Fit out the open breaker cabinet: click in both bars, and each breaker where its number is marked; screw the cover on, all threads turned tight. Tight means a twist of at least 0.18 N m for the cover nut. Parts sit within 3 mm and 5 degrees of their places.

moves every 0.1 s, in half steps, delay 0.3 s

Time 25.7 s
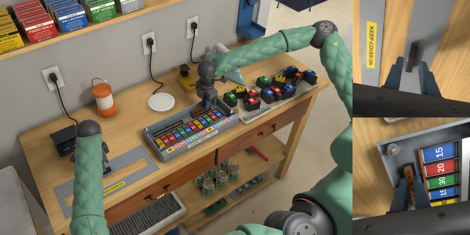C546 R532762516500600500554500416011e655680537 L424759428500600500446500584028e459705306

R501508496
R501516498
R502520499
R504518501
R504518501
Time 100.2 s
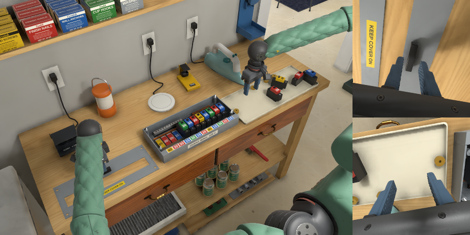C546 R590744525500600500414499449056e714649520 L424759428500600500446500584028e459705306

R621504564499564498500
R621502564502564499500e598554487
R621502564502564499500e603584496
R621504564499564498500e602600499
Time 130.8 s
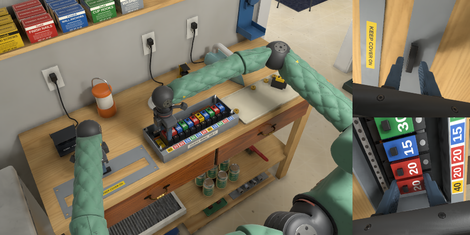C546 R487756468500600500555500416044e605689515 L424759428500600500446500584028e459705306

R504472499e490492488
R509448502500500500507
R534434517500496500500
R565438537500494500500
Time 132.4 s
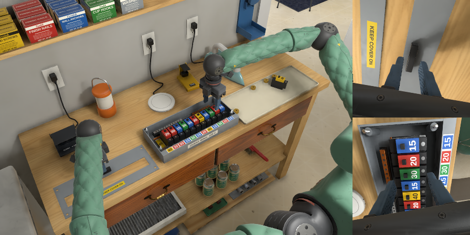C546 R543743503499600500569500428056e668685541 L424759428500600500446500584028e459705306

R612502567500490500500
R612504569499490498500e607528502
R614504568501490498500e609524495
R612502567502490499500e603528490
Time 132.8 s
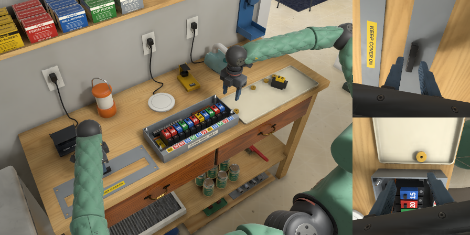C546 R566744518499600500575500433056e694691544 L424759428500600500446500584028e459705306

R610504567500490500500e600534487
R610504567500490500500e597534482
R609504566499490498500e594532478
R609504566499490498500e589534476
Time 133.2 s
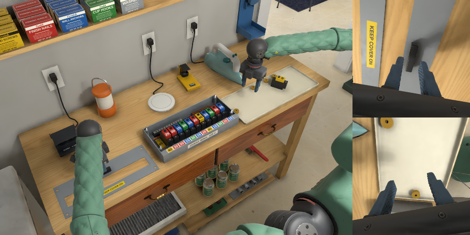C546 R590745533500600500580500439056e720696541 L424759428500600500446500584028e459705306

R610504567500490500500e588534472
R604506563500490500500e577530471
R584502550502492499500
R558502535
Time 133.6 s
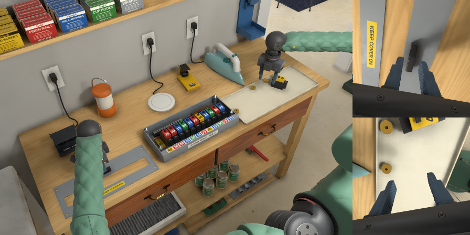C546 R613747547500600499584500446056e742704535 L424759428500600500446500584028e459705306

R530500516499498498500
R509498503
hold
hold
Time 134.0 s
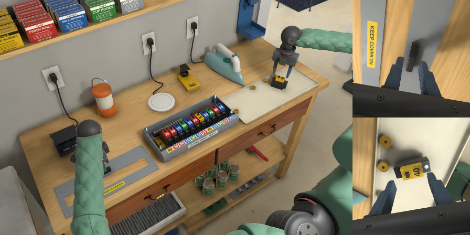C546 R629748557500600500586500450056e752707531 L424759428500600500446500584028e459705306

hold
hold
hold
R499500498
hold
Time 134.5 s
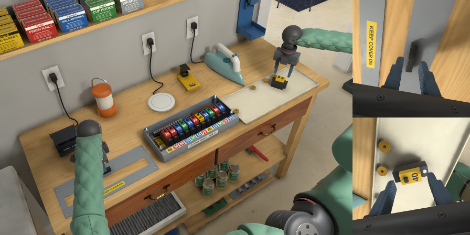C546 R629748557500600499587499450056e752707531 L424759428500600500446500584028e459705306

hold
hold
R501516498
R499536498
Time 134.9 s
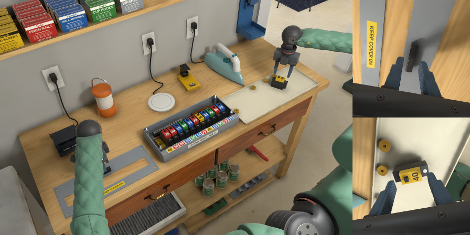C546 R628748557500600499587499450056e752707531 L424759428500600500446500584028e459705306

R499542498
R502532499501498502476
R502518499
hold
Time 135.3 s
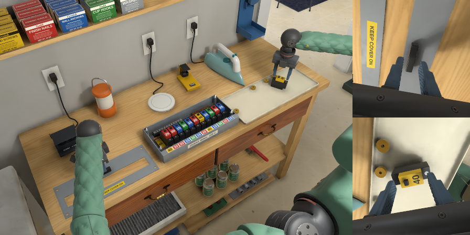C546 R628754557500600499587499450056e752709531 L424759428500600500446500584028e459705306

hold
R502496499
R504474499e488486503
R504446499
R501414498
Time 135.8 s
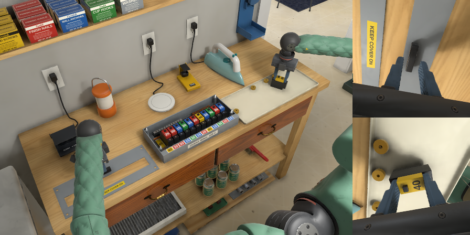C546 R628756557500600500587500451041e752710531 L424759428500600500446500584028e459705306

R496398495500502500500
R468406478500504500500e453458516
R436430459500506500500e430454525
R408460442502508499500e407454532
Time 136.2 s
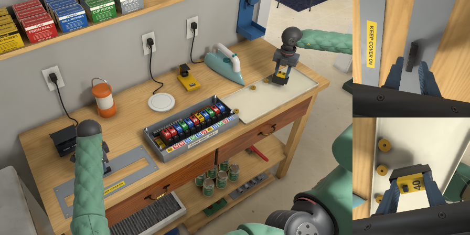C546 R628744557500600500587500451041e751705531 L424759428500600500446500584028e459705306

R394484431500510500500e398462535
R390498426500510500500e391464533
R390498426500510500500e386468530
R392496430501510502500e382470525
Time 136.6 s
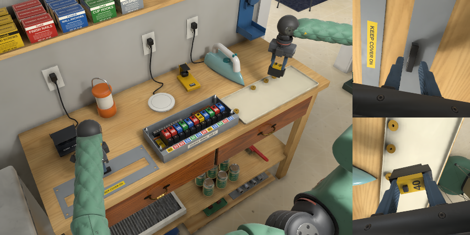C546 R613731547500600500584500446041e735696536 L424759428500600500446500584028e459705306

R389496429499510502500e377474522
R389498429499510502500e373472515
R393498429501510502500e375474508
R393496429501512502500e371476503
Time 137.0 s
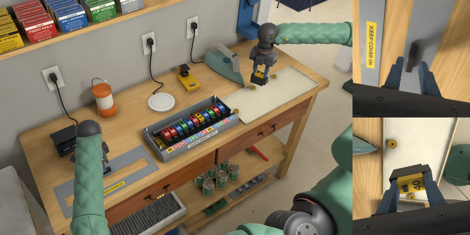C546 R588731532500600500580500440041e711688541 L424759428500600500446500584028e459705306

R391496428500512500500e368482500
R393496429500510500500e368482491
R394496431501510502500e370482484
R392496430501510502500e368484479
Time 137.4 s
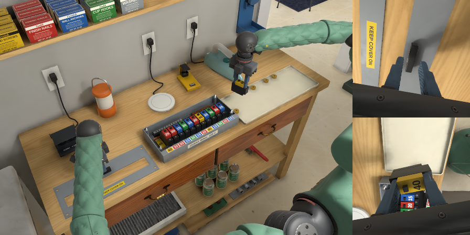C546 R564732517500600500575500433041e685682541 L424759428500600500446500584028e459705306

R393496429499510502500e369490472
R393496429501510502500e371494467
R392496430501510502500e367496460
R392496430501510502500e369496453
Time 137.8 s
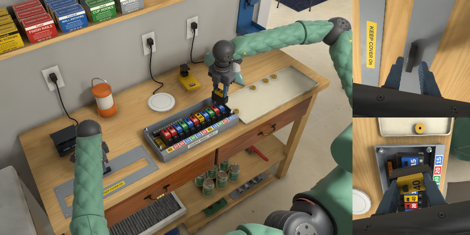C546 R540732501501600500569500428041e659677537 L424759428500600500446500584028e459705306

R392498430501510502500e371502447
R392496430501510502500e374504442
R394496431500510500500e376508435
R392496430500510500500e376512428
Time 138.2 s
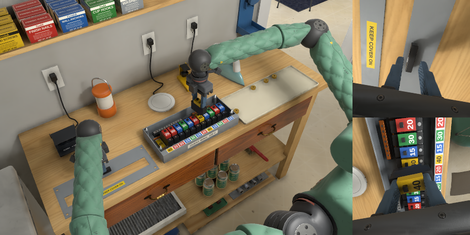C546 R516732486500600500564500423041e633675527 L424759428500600500446500584028e459705306

R397502435501510502500e384516426
R413520445501510502500
R438546460501506502500
R469568480
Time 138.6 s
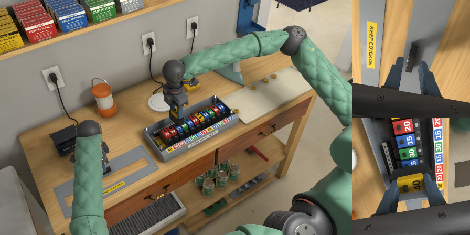C546 R492732471501600500558499418041e609675512 L424759428500600500446500584028e459705306

R492578494
R505564503
R504548501
R504524499
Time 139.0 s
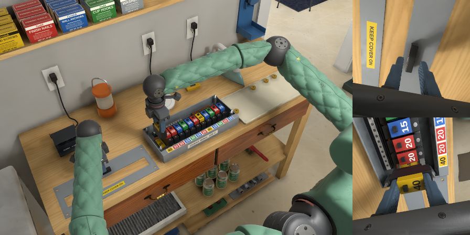C546 R480744463500600500555500416041e600682508 L424759428500600500446500584028e459705306

hold
hold
hold
hold
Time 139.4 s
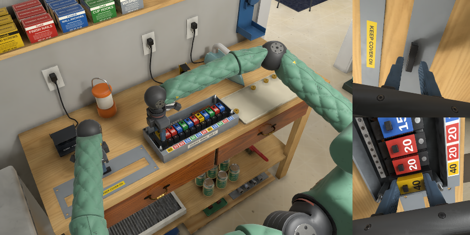C546 R481753463500600500555500416041e599685509 L424759428500600500446500584028e459705306

hold
R502496501
R504494501
R504494501
hold
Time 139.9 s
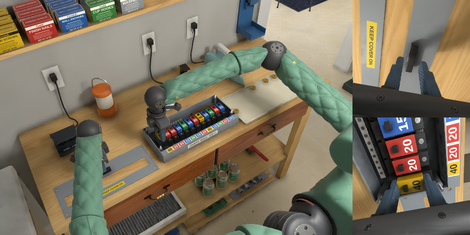C546 R481753464500600500555500416041e600685509 L424759428500600500446500584028e459705306

hold
R504500499
R504504499
R502510499
R502516499
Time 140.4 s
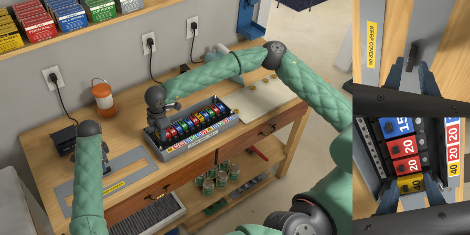C546 R481753464500600500555500416041e600685509 L424759428500600500446500584028e459705306

R504518499
R504516501
R502520501
R502524501
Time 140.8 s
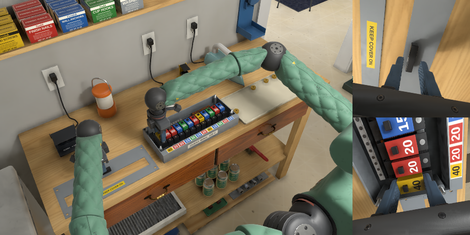C546 R481756464500600500555500416041e599687510 L424759428500600500446500584028e459705306

R502526501
hold
hold
hold
